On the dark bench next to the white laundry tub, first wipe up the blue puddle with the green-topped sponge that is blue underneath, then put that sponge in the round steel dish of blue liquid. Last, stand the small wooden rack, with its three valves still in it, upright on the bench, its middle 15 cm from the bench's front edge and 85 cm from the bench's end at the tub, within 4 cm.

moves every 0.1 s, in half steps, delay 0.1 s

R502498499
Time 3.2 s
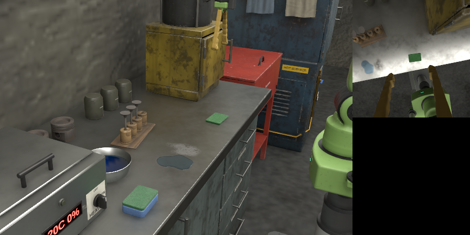C523 R545580610500600500544500590096e685497572

R495500487500496500500
R483506471501490502500
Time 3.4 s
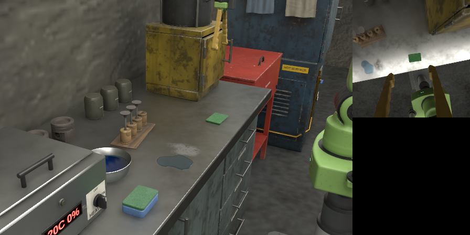C523 R545580610500600500544500590096e685497572

R466514448501482502500
R453520427501476502500
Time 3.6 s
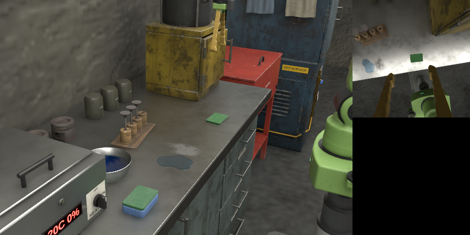C523 R542581606500600500539500592096e684497572

R447526415500472504500
R447526410500470504500
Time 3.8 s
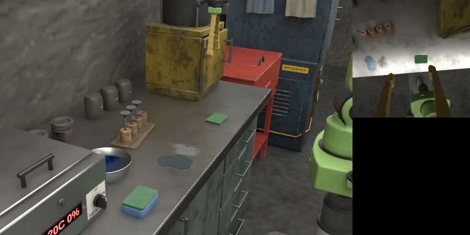C523 R538583600499600501532499595096e680497574

R446526409500470504500
R445526407497468504500
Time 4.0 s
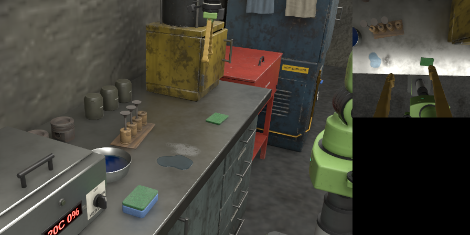C523 R530587588498600502519499598096e676497574

R449528407497468504500
R449528407498470505500
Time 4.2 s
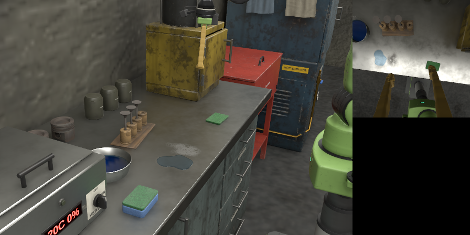C523 R524590578497600501507499600096e670497575

R448528405498470505500
R453528405497470504500
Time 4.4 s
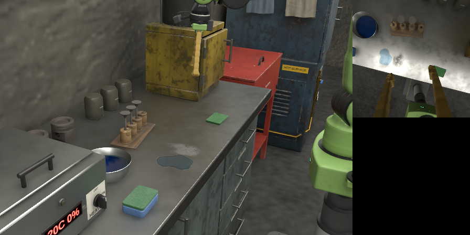C523 R519593568495600501496499600096e665497574

R455530404497468504500
R456530403497468504500
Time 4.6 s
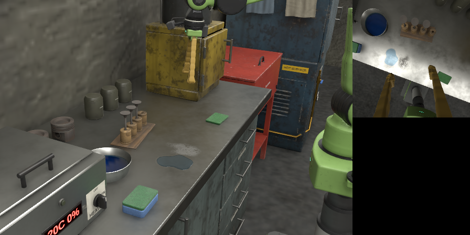C523 R513597558494600500484499599096e659498573

R458528402496470505500
R458530402496470505500
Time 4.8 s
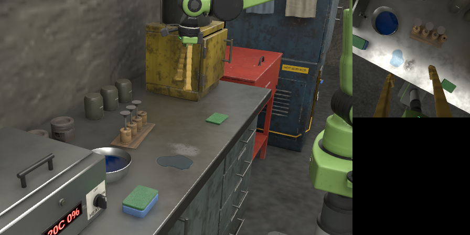C523 R508600548493600499473499596096e652499571

R463532402497470504500
R466532400497470504500
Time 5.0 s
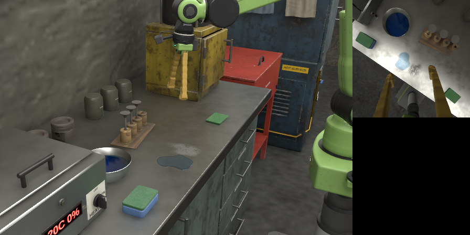C523 R504604537492600497462499592096e646500568

R470532398496470505500
R472532399496470505500
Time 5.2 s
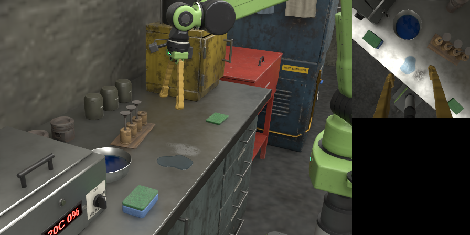C523 R500608526491600496452499588096e640502565

R472532399496470502500
R472534399496468502500
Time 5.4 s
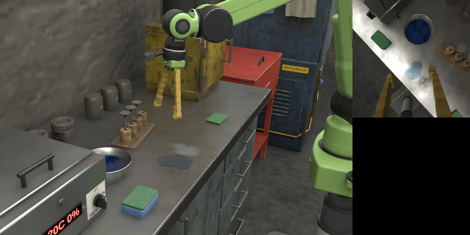C523 R496611515491599494442499581096e635504562

R472536399496468505500
R475536400496470505500
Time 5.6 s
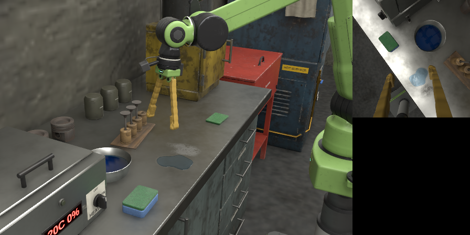C523 R493615505491599492432500574096e629507557

R476538402496470502500
R473540401496470502500
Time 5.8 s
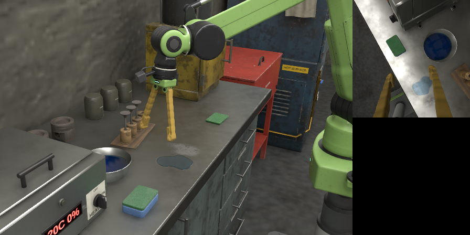C523 R491618496490599491426499568096e624510553

R473542404495470503500
R474542407495470503500
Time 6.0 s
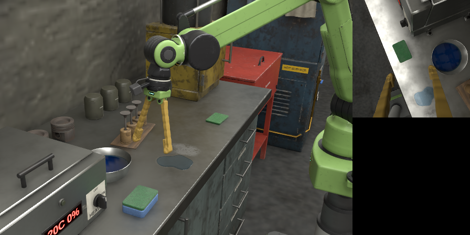C523 R488623486491599489419500559096e618514548

R480538418496474502500
R485532436496480502500
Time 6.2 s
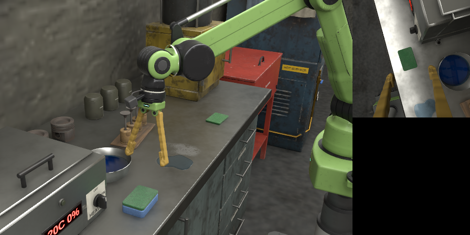C523 R484629473492599486412500547096e612518543

R491518462496488502500
R496506484
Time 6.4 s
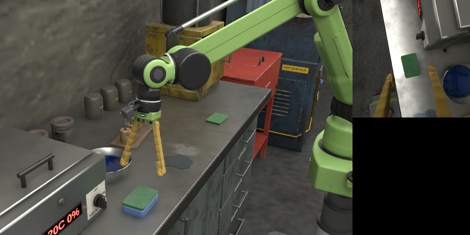C523 R482632467493599485409500541096e608522539

hold
hold
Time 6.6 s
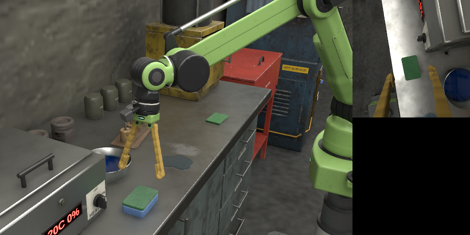C523 R482633466493599484408500540096e607523538

R502498499500500500500
hold
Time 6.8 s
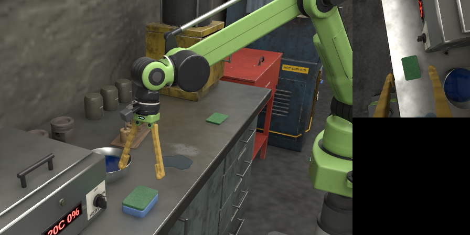C523 R482633467493598484409500540096e607523538

R502502499
R504516500
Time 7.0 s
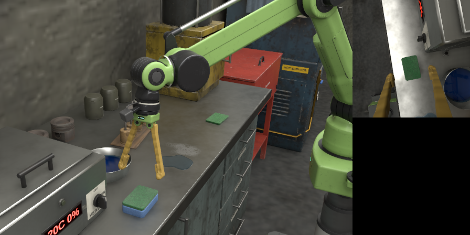C523 R482633466493598484408500540096e607523538

R504534500
R504552498
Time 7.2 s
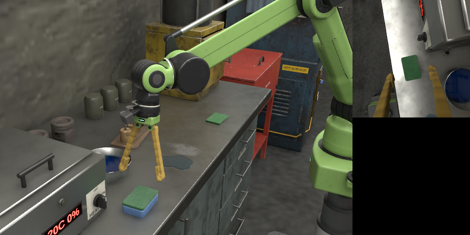C523 R482634467493598484408500540096e607523538

R501562497
R499560494
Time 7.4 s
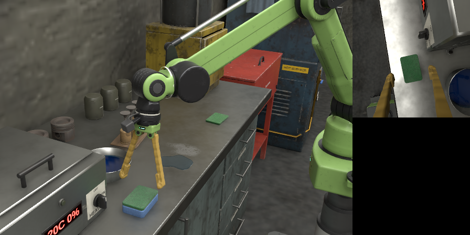C523 R482642467493598484409500540096e605525537

R501552493
R501538493
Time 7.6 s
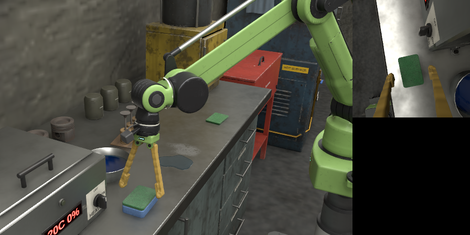C523 R482648466493598484409500540096e603527536

R500524496
R501512497
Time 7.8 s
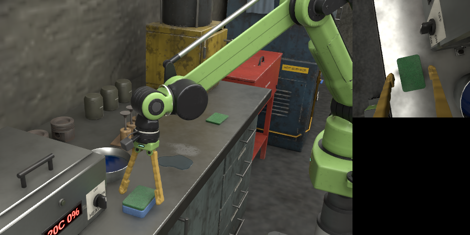C523 R482652465493598484409500540096e601529534

hold
R502498499
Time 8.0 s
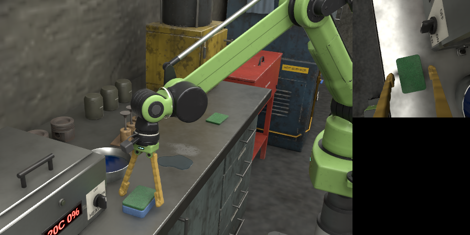C523 R482654465493598484409500540096e600529534

hold
hold
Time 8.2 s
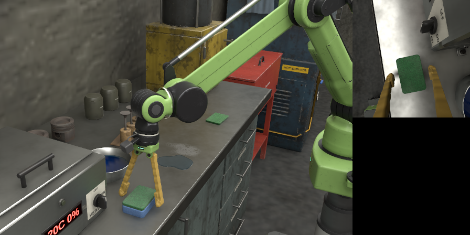C523 R482653465493598484409500540096e600529534

hold
R504496498
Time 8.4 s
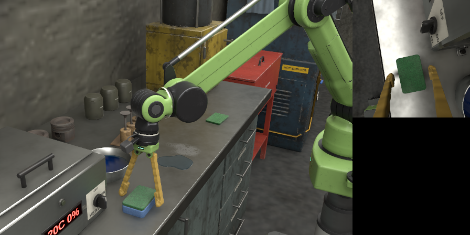C523 R482653465493598484409500540096e600529534

hold
hold
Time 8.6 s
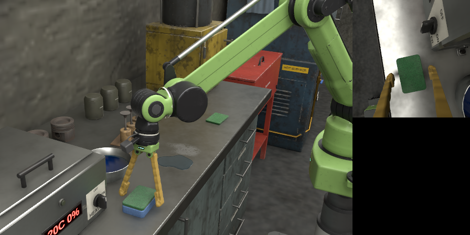C523 R482653465493598484409500540096e601529534

hold
R502498499500500500460
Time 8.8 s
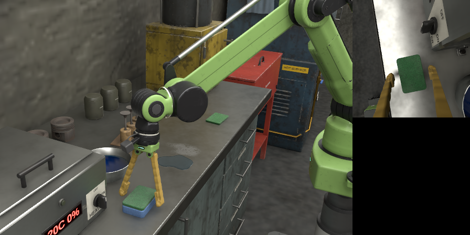C523 R482653465493598484409500540096e601529534

R502498499500500500460
R502498499500500500460
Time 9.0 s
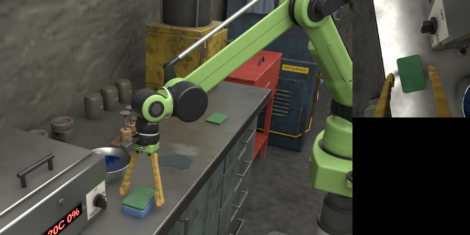C523 R482653465493598484409500540096e601529534

hold
R502498499500500500460
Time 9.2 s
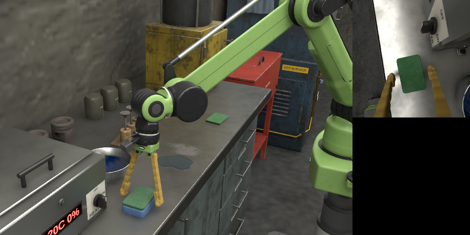C523 R482653465493598484408500540088e601529534

R502498499500500500463
hold
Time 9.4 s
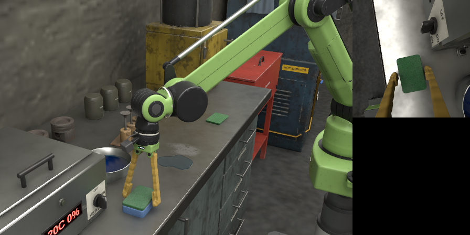C523 R482653465493598484408500540071e601529534

hold
hold
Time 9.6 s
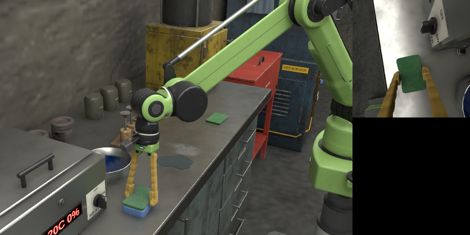C523 R482653465493598484408500540059e601529534

hold
R502496499
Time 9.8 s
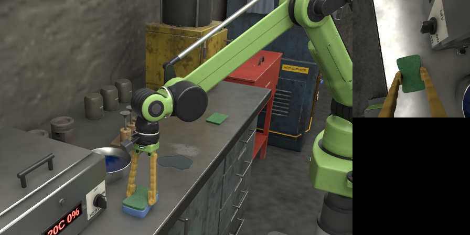C523 R482653465493598484408500540048e601529534

R502480499
R505460504
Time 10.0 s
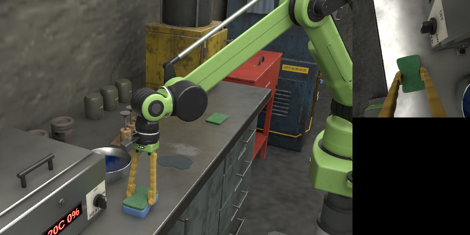C523 R482652465493598484408500540048e601529534

R514444518
R526442536
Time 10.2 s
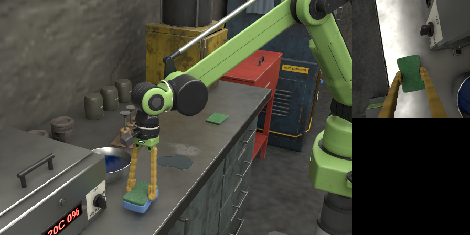C523 R482647466493598484408500540048e602528535

R538460557
R549482572
